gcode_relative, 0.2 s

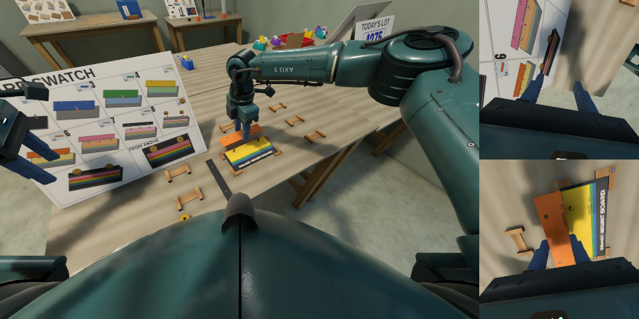R 519 -6 50, 0 0 -100, -86 -51 0, 41. L 299 399 151, 0 0 -100, -86 -51 0, 58. Base. Head 0 52. Camera 105 0 420, 62 0 -78, 0 -100 0

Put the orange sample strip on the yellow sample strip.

T1 G91 G1 X-15.2 Y-9.6 Z-1.0 A-2.0 B3.5 C-0.1 S32.9
